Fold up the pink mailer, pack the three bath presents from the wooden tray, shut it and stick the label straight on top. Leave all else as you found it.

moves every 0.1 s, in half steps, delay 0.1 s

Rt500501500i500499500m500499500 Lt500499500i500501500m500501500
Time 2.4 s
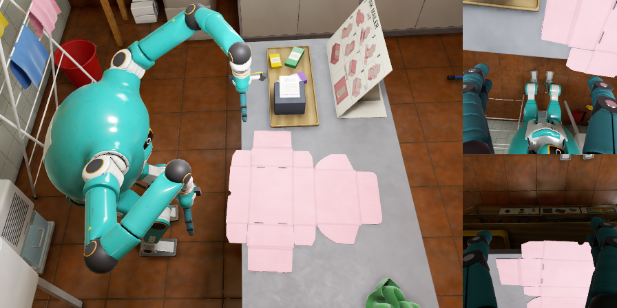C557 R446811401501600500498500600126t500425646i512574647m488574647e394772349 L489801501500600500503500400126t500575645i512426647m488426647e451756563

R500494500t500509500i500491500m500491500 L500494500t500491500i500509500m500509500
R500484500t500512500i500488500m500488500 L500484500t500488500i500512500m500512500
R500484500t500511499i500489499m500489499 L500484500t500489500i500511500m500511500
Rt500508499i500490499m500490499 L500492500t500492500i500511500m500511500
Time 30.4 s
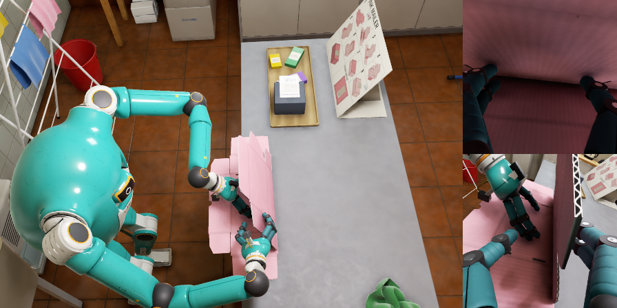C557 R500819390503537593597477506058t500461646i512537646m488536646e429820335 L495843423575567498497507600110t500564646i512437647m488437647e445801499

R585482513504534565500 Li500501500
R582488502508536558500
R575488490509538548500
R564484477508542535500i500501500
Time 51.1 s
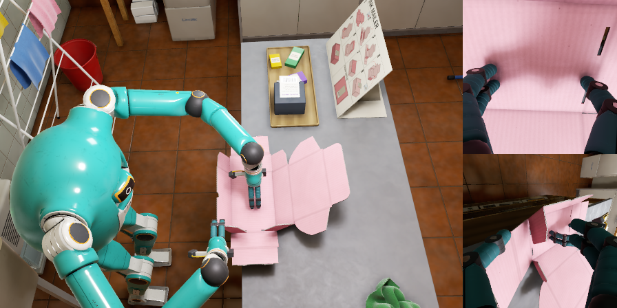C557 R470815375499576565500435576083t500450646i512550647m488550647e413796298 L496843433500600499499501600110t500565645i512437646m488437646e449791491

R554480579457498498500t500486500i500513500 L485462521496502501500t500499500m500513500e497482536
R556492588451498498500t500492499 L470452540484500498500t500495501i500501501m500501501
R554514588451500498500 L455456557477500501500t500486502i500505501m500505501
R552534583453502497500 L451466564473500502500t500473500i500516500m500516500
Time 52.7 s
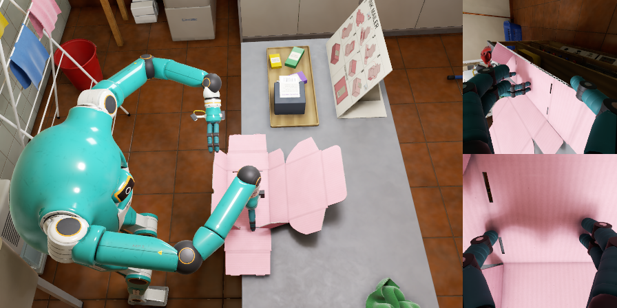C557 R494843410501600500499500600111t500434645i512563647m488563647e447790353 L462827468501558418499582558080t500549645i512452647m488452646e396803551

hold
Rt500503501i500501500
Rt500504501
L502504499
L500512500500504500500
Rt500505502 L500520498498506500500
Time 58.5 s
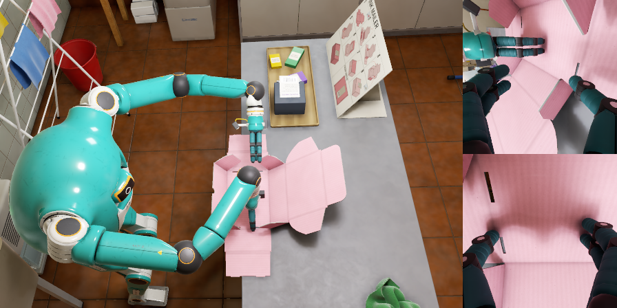C557 R494843410501600499499501600110t500435645i512562646m488563646e447790353 L497825458499558418501582558079t500549646i512452647m488452646e428803529

Rt500511502
Ri500496502
L502502500
Ri500496502
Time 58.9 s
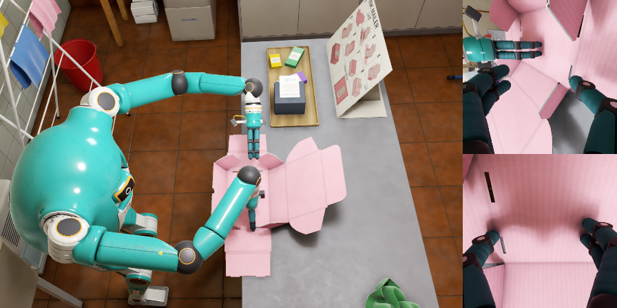C557 R494843410501600499499501600110t500436646i512563647m488563647e447790353 L497825459498558418501582557079t500549646i512452647m488452646e428803528

hold
L504504501
hold
Rm500498500
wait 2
R495522503 L500502500 B501500500
R489522501i500497501 L494502500 B504500500
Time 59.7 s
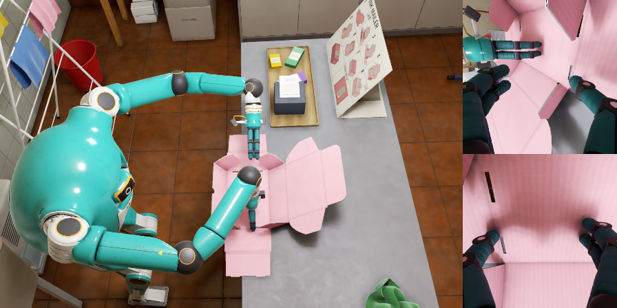C557 R494843410500600499499501600109t500436646i512563647m488562647e447790353 L497825459498558418501582557079t500549646i512452647m488452646e428803528

R481522501m500500501 L487502503 B508500500
R477522502m500501501 L481502501 B511500500
R475522502m500501500 L479502501 B512500500
R475522502 L479502501 B512500500
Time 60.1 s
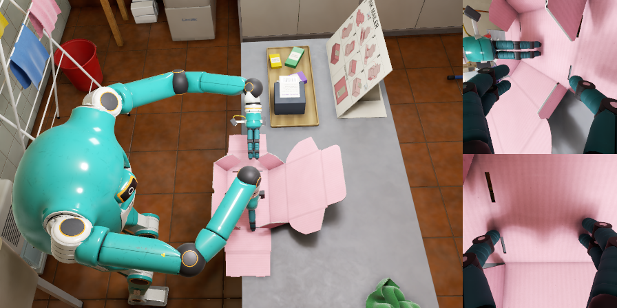C557 R494843410501600500499500600109t500436646i512563647m488562647e451791350 L497825459498558418501582558079t500549646i512452647m488452646e429804531

R479522503 L485502501 B510500500
R485522502t500509502m500502500 L492502500 B507500500
L496502501
Rt500509501
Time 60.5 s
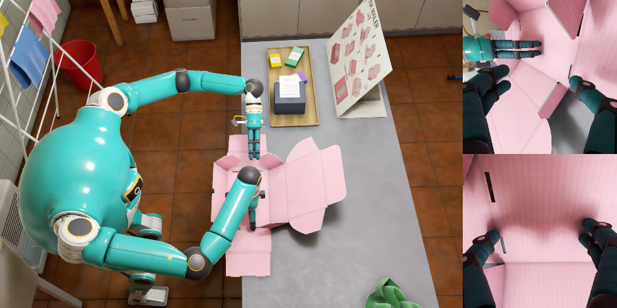C557 R494843410500600499499501600109t500436646i512563647m488562647e454792348 L498825459498558418501582558079t500549646i512452647m488452646e430805533

Ri500497500
hold
Rm500503499 L502502500
R498520501
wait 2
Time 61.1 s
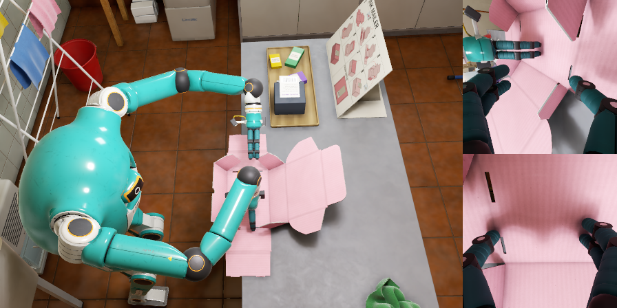C557 R494843410501600499499501600109t500436645i512563646m488564646e454792348 L497825459498557418501582557079t500549646i512452647m488452646e430805533

R494472492500500500500t500511501i500490501m500491501 L508508510510502500500t500493500i500507500m500508500
R484440480t500514501i500486501m500486501 L512514517520506501500t500489500i500512500m500512500
R473422458504500499500t500508499i500488500m500487500 L515508516527506500500t500489500i500512500m500512500
R457428440506500501500i500489500m500488500e487456420 L514502510529506501500t500490500i500512500m500512500
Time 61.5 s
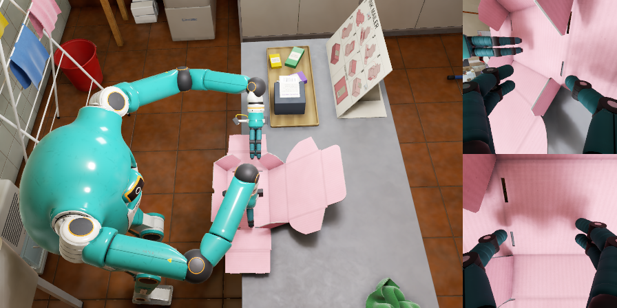C557 R490831404501600501499499600083t500450646i512549647m488551647e453788342 L500827462495569428503572569058t500538646i512463647m488463647e434801532

R454432427506502501500t500502500i500488500m500488500e480446406 L515494506527508500500t500489500i500512500m500512500
R459434418508502502500t500503500i500488500m500488500e469438400 L518488502529508501500t500488500i500512500m500512500
R464446411510500502500t500507500i500488500m500488500e457454399 L519484499529506501500t500497499i500503499m500502499
R474448405514500501500t500509500i500488500m500488500e445468400 L520474495527506500500t500489497i500508498m500508498
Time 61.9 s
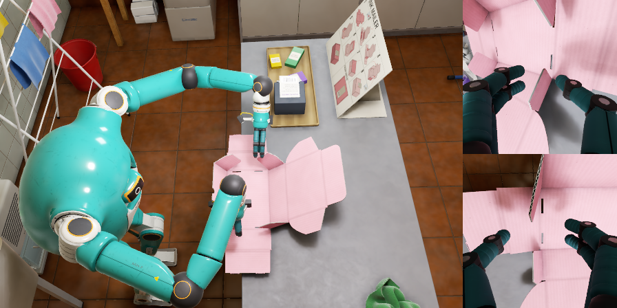C557 R482818389502600506500494600068t500453646i512537647m488539647e447777321 L503825463492581441507559580037t500528646i512474647m488474646e441793527

R482464397518502502500t500509500i500488500m500488500e432484401 L520478493526508502500t500497500i500502500m500502500
R494474391522502503500t500511500i500488500m500488500e421488402 L523476491527508500500t500490498i500508499m500508499
R505496390528500503500t500512500i500488500m500488500 L523478489527506500500t500501501i500500501m500500501
R514516392534500502500t500512500i500494500m500493500 L525478490526506502500t500496500i500503500m500503500
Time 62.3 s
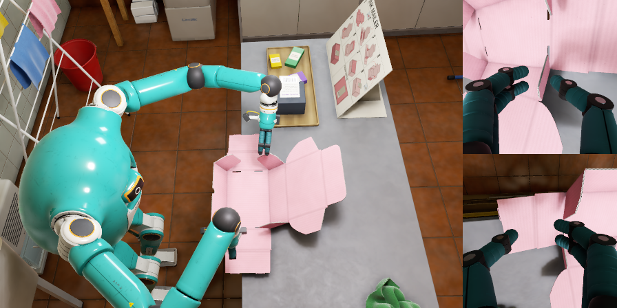C557 R479813366501597523501477597041t500466646i512523647m488525647e430774300 L507820461488590459511543590024t500521644i512479646m488479646e449785517

R520544404545502501500t500512500i500495500m500495500e413534437 L527480490526508502500t500503502i500498501m500498501
R523570423553502501500t500509500i500499500m500499500 L529488491526508502500
R515594456561502503500t500508498i500491498m500492498 L532494494527508500500
R507598489560502500500t500503500i500499500m500497500 L532500496524506502500
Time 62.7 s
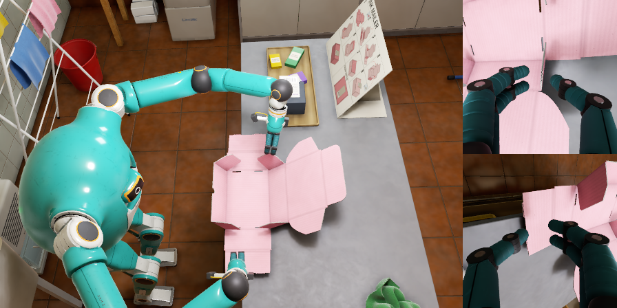C557 R483826351500582557502443582023t500478645i512518647m488519646e414785291 L514817460485596477516525596028t500523646i512478647m488478646e456776504

R501566502537502499500t500505499i500496499m500496499 L519502499514504501500t500501500
R500522502513502499500t500512496i500493497m500493497 L506500500
Rt500501500i500502500m500501500 L500500502500500498500
hold
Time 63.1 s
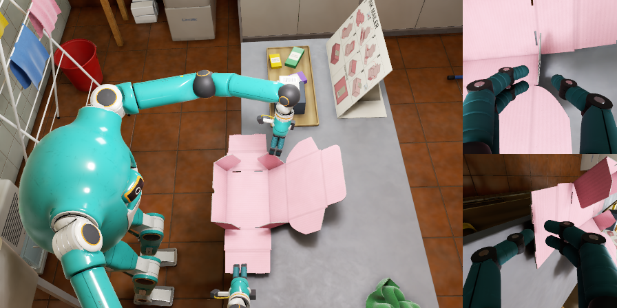C557 R483834352502571570502430571009t500486643i512512645m488513644e410792291 L516817460484597484517519597029t500524646i512477647m488477646e458773498

Ri500506502m500505502 L500502500
hold
R500502500t500499501
R498502500
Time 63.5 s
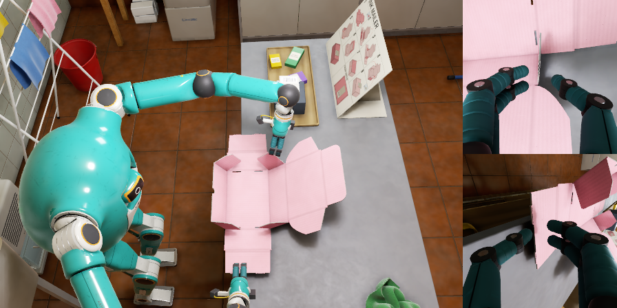C557 R483834352502571570502430571020t500481645i512518647m488518646e410792290 L516817460484597484517519597029t500524646i512477647m488477646e458774498

L498500500
hold
hold
hold
L494524499498502500500t500494500i500505500m500505500
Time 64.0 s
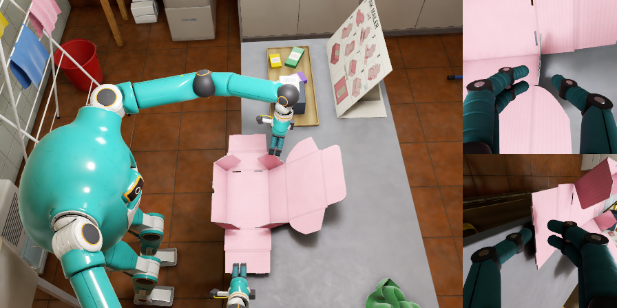C557 R483834352502571570502430571020t500481646i512518647m488518646e410792290 L516817460484597484517519597029t500524646i512477647m488477646e458774498

L489546495496504501500
R500500500 L489552493t500494500i500505500m500505500
L492542492t500494500i500505500m500505500
L492540492498500500500t500494500i500505500m500505500
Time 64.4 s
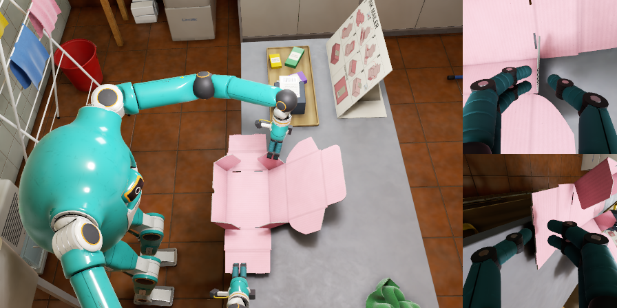C557 R483834352502571570502430571020t500481646i512518647m488518646e410792290 L514825459484597482519521596018t500518646i512482647m488482647e457780501

L494536492t500494500i500505500m500505500
L497522497t500494500i500505500m500505500
Lt500494500i500505500m500505500
Lt500494500i500505500m500505500
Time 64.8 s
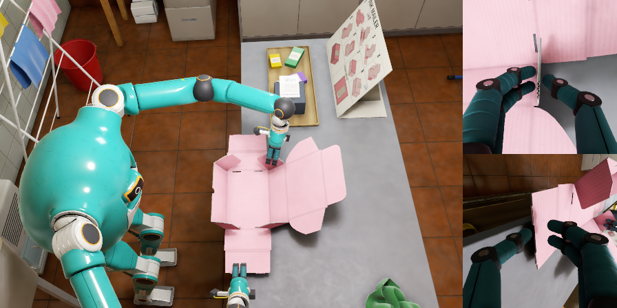C557 R483834351502571570502430571020t500481646i512518647m488518646e410792290 L513831457484597481519522596005t500510646i512488647m488488647e456783501

Li500506500m500505500
L500502500t500499500i500501500m500503500
Lt500491495i500507497m500506497
Lt500482490i500513494m500512494
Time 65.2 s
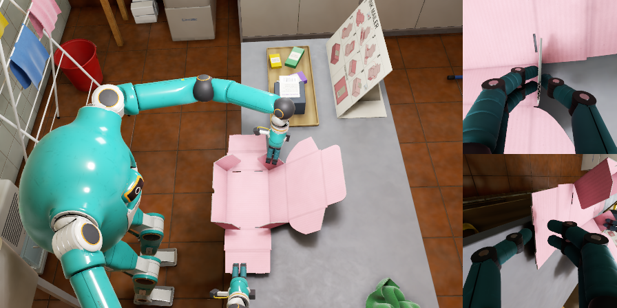C557 R483834351502571570502430571020t500481646i512518647m488518646e410792290 L513831457484597481519522596000t500508647i512491647m488491647e456783502

Lt500476486i500518491m500517491
hold
Li500518491m500517492
L500500500500500498500
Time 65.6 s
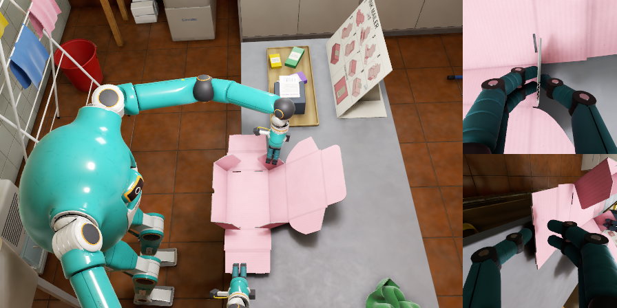C557 R483834351502571570502430571020t500481646i512518647m488518646e410792290 L513832457484597481519522596000t500506645i512492647m488492646e456783502

L492498498504498484500
L484498498507494471500
L478498497507492465500e472508569
L478500497507492465500
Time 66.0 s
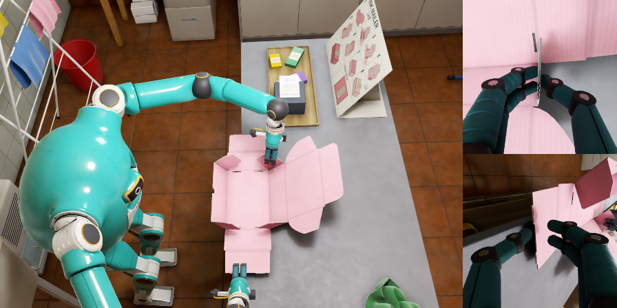C557 R483834351502571570502430571020t500481646i512518647m488518646e410792290 L511831457498599484519516597000t500506645i512492646m488492646e452785512

L478502497507490465500
L479502495505490464500
L479504495504490466500
L480506497504490466500
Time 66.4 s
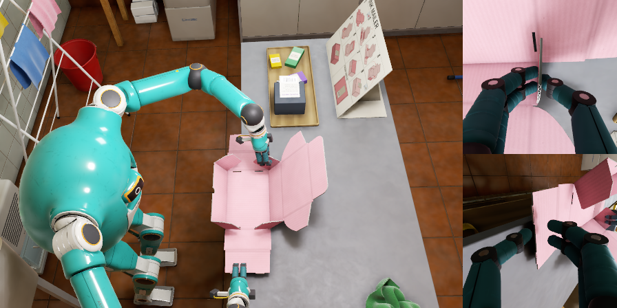C557 R483834351502571570502430571020t500481646i512518647m488518646e410792290 L507831456526596489515507599000t500506645i512492646m488492646e446787522

L481510495503490464500
L481512495503490464500
L483512496502490466500
L484514498502490466500
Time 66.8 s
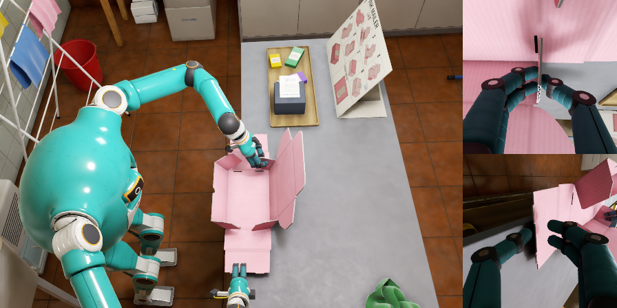C557 R483834351502571570502430571020t500481646i512518647m488518646e410792290 L503832455553584495507501600000t500506645i512492646m488492646e442791526

L482516498501490463500
L483516496500490467500
L490510498501492480500
hold
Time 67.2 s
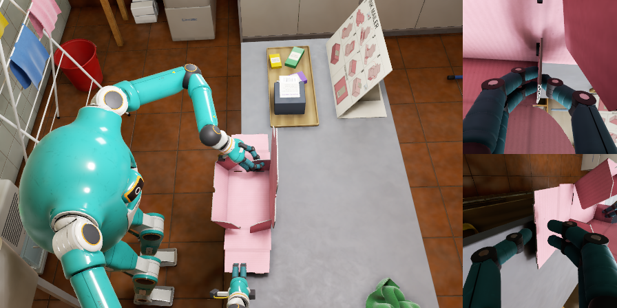C557 R483834351502571570502430571020t500481646i512518647m488518646e410793290 L500834455570571498501501600000t500506645i512492646m488492646e439797527

hold
hold
R473500500515502499500t500492500i500509500m500508500
R449502498527504500500t500483500i500517500m500517500e442504475 Lt500478487i500517492m500518491
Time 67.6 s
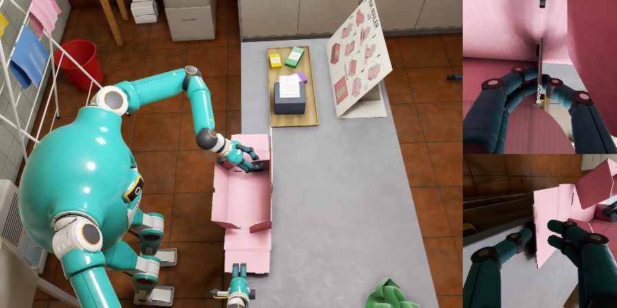C557 R483834352502571571502429571020t500481646i512518647m488518646e408793289 L500834455571570499501500600000t500506645i512492646m488492646e440797527

R449504500527504500500t500476500i500524500m500524500
R468506506519502499500t500477500i500523500m500523500
R483522510
R495532511
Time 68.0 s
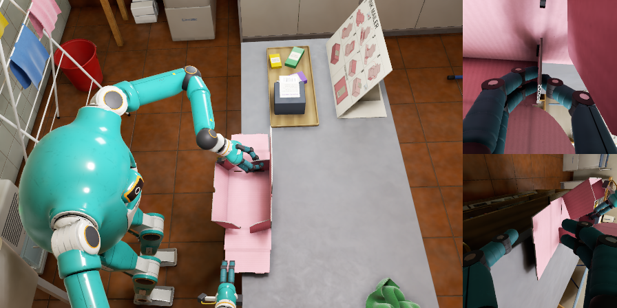C557 R473835353504558581503419558070t500455646i512543647m488543647e399795286 L500834455571571500500500600000t500506645i512492646m488492646e439797527

R500530527502500500500
R502516544
R501492548498500501500
R502470540492500500500
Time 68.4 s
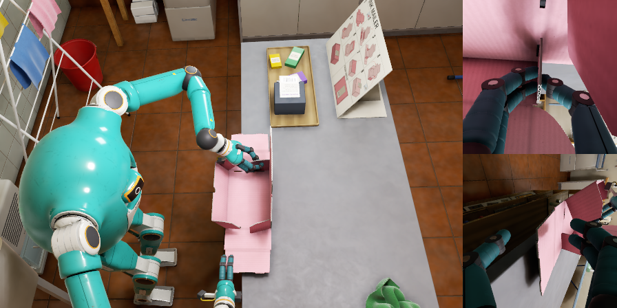C557 R473840359504557582503418557079t500451646i512548647m488547647e401799288 L500834455571571500500500600000t500506645i512492646m488492646e440797527

R502456535488500499500
R500450535484498500500e529456499
R501450539479498501500
R502454544481500501500
